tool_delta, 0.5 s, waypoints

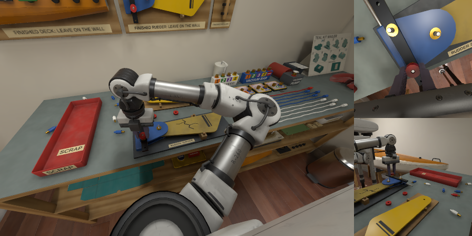R -137 387 292, 0 100 0, 100 0 5, 27. Base. Camera 474, 0 71 71, 100 0 0

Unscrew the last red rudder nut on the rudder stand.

R500500500500500369473 B500500500
